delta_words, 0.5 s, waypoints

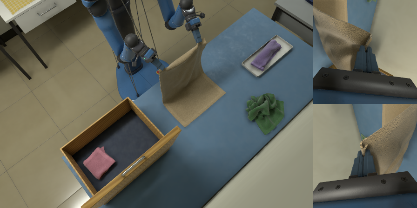R -56 1256 828, 70 55 -45, -36 82 44, 5. L 162 1256 1007, 31 55 -77, 36 -82 -44, 4. Base. Camera 2425, -6 90 43, 100 7 0

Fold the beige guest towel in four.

R left 1 down 15 away 1 tipaway 2 tipleft 1 close 1 L down 14 away 1 tipaway 2 tipleft 1 close 4 B501500500
